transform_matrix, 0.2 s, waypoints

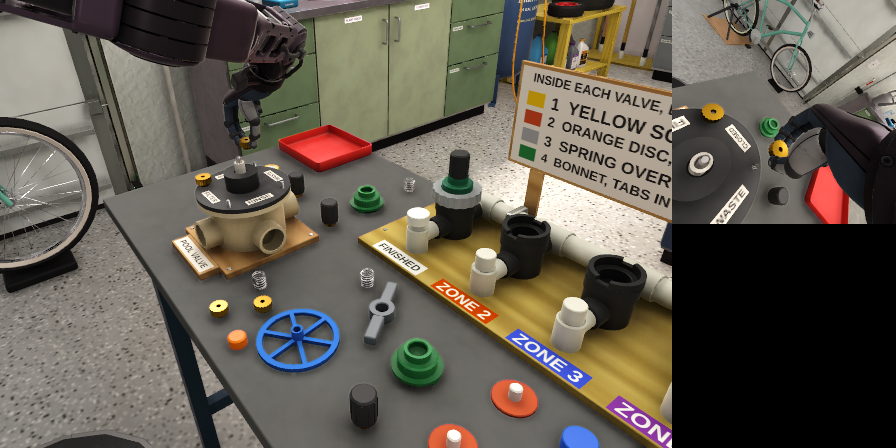R 511 -180 145, 0 0 -100, 5 100 0, 17, tips 13 23 104, 20 53 105, 5 53 105, -8 35 48, -18 34 43. Base. Camera -16 -810 471, 65 54 -53, 62 -78 -5
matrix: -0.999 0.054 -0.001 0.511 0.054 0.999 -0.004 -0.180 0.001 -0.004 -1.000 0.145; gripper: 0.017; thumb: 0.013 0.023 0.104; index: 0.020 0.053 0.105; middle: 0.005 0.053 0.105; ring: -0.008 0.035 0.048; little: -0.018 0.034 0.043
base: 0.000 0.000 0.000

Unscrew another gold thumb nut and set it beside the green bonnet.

matrix: -0.976 0.218 0.002 0.521 0.218 0.976 -0.001 -0.147 -0.002 -0.001 -1.000 0.146; gripper: 0.003; thumb: 0.014 0.033 0.102; index: 0.019 0.048 0.103; middle: 0.005 0.046 0.103; ring: -0.008 0.035 0.047
